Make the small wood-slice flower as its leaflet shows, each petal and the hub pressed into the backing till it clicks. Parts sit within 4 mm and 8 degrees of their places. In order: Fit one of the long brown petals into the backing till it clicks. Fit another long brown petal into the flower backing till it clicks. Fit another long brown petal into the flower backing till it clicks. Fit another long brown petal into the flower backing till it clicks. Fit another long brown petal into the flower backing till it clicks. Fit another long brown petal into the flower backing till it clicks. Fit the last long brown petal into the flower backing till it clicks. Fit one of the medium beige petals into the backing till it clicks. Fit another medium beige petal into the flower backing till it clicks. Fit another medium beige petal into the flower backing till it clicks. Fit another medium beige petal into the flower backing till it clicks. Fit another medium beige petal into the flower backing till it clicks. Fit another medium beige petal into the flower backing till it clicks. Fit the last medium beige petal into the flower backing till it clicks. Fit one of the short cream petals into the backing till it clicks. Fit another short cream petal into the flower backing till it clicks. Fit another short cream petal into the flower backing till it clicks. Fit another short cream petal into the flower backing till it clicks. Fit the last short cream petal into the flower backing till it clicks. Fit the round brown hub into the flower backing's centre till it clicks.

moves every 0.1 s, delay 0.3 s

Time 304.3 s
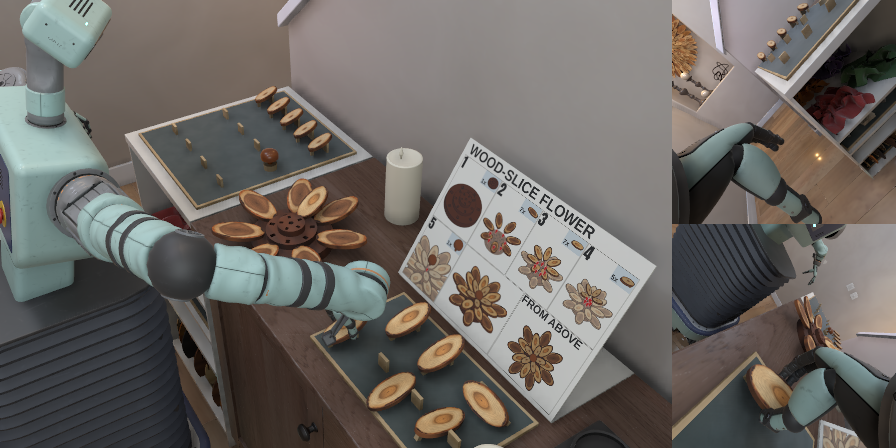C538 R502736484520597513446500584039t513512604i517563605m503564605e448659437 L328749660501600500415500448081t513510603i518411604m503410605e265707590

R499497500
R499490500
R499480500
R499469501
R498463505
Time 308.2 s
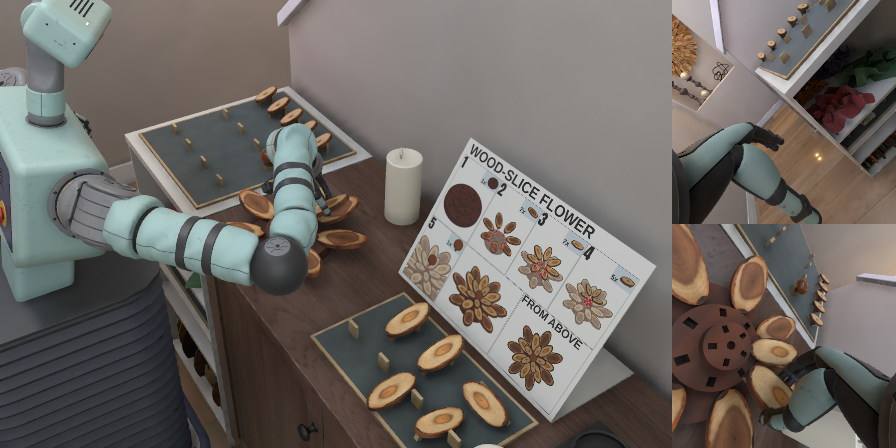C538 R493726557543589486492519598039t512512605i518562605m503563605e476688468 L327750660501600500415500448081t513510603i518411604m503410605e265707590

R498501500
R497499501500501500500
R497499502500502500500
R498499502500503500500
R498499501501504500500
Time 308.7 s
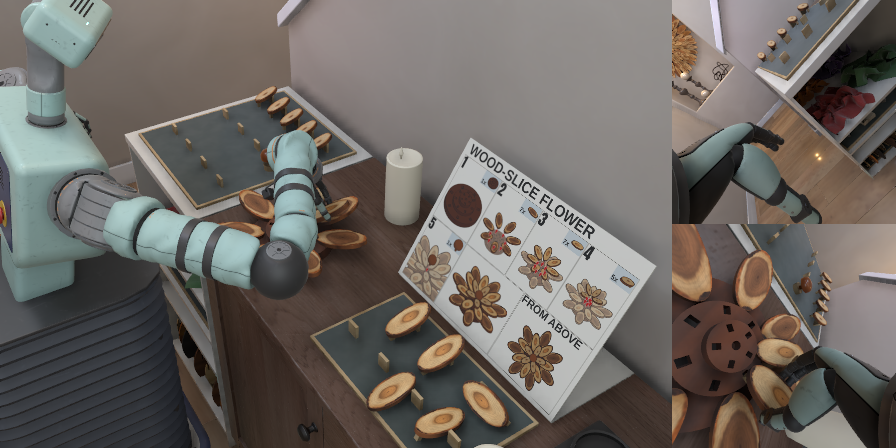C538 R492728557542589486493519598039t512512605i518562605m503563605e476690468 L327750660501600500415501448081t513510603i518411604m503410605e265707590

R499500498505502501500t504529493
R501501496509499502500
R503502494511497504500
R504504494511495505500
R504505495508497505500
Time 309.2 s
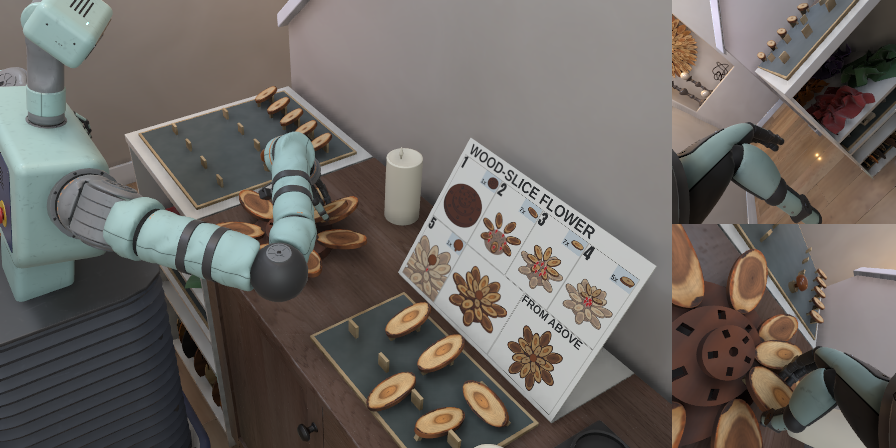C538 R492729557540591491496512599039t511511605i518562605m503563605e475692466 L327750660501600500415501448081t513510603i518411604m503410605e265707590

R502504497505499504500
R501502498503499502500
hold
hold
Rt502522495i499487497m500493497
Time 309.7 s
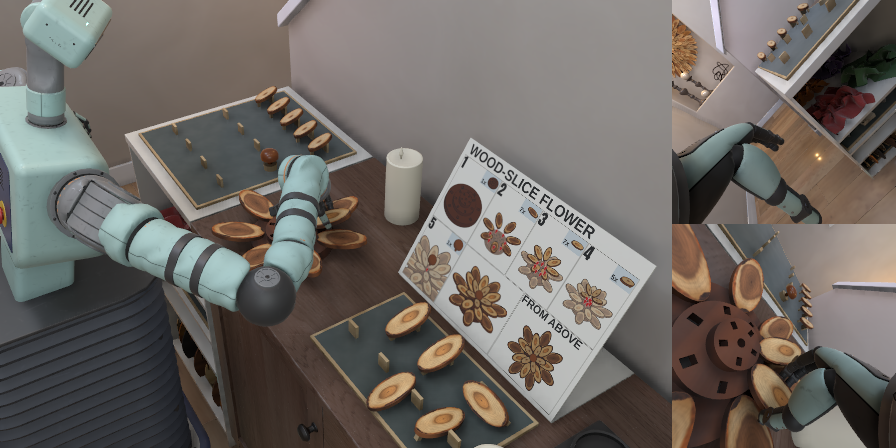C538 R494732556533594505490498600039t514511605i518562605m503563606e471696459 L327750660501600500415501448081t513510603i518411604m503410605e265707590

Rt500508499i500495499m500497499
Rt500499500i500501500m500501500
Rt500499500m500501500
Rt500498500i500501500m500502500
Rt500498500i500502500m500502500
Rt500495500i500505500m500506500
Rt499495500i500509500m500508500
Rt499497500i500506500m500506500
Rt499500500
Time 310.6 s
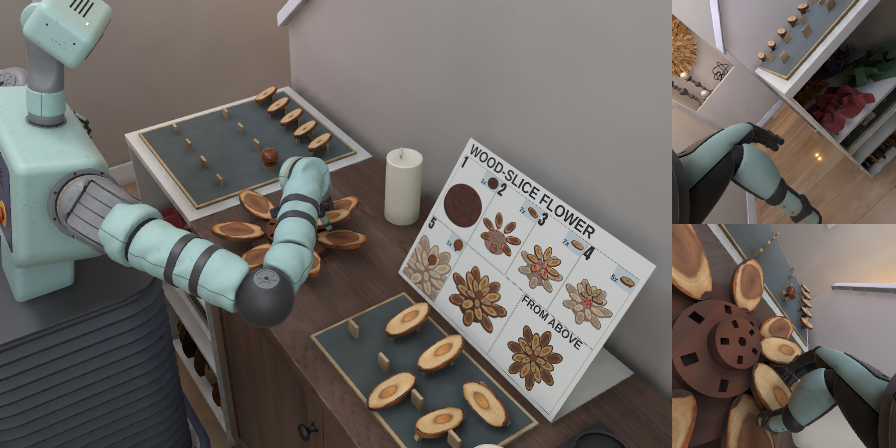C538 R494732556533594505490498600045t514508605i518566605m503566606e471696459 L327750660501600500415500448081t513510603i518411604m503410605e265707590

hold
R499498500
R499497500
R499494499
R499491498499501500500
R495489494494502501500
